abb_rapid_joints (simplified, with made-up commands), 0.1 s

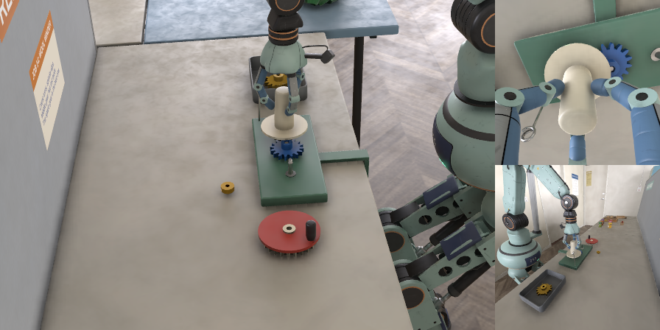R joints -8 9 116 -3 42 -39, 392 55 109, 1 0 -100, 66 75 1, 35, tips 0 -25 146, 22 13 147, -22 13 147. Torso joints 163. Base. Camera 505 1533 1004, -2 -82 -58, -100 5 -5
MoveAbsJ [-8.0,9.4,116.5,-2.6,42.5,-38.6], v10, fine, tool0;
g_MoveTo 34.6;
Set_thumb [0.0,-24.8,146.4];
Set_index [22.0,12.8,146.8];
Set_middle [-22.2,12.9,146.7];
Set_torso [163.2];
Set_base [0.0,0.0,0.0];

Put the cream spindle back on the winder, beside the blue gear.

MoveAbsJ [-8.0,9.4,116.5,-2.6,42.5,-38.7], v10, fine, tool0;
g_MoveTo 43.9;
Set_thumb [0.0,-32.4,146.3];
Set_index [28.4,16.2,146.6];
Set_middle [-28.2,16.4,146.7];
